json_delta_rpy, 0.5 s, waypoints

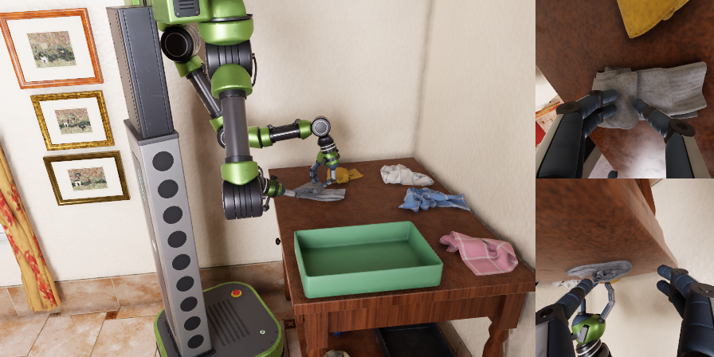R 318 -64 824, 69 46 -56, -55 83 0, 89, tips 0 -54 146, 12 52 147, -12 53 147. L 495 -44 815, -14 28 -95, 42 -85 -32, 20, tips 0 19 145, 12 -18 146, -12 -18 147. Base. Camera -327 -1252 1542, 39 81 -43, 89 -46 -5

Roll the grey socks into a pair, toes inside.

{"right": {"position": {"x": 0.2, "y": -0.2, "z": -0.1}, "thumb": {"thumb_x": 0.0, "thumb_y": 0.3, "thumb_z": -0.1}, "index": {"index_x": 0.0, "index_y": 0.1, "index_z": -0.3}, "middle": {"middle_x": 0.0, "middle_y": 0.1, "middle_z": -0.3}}, "left": {"position": {"x": 1.7, "y": -4.7, "z": 1.0}, "rotation": {"roll": -9.8, "pitch": -4.8, "yaw": 0.4}, "grip": 0.21, "thumb": {"thumb_x": 0.0, "thumb_y": 3.4, "thumb_z": -0.1}, "index": {"index_x": 0.0, "index_y": -3.4, "index_z": 0.1}, "middle": {"middle_x": 0.0, "middle_y": -4.5, "middle_z": 0.0}}}
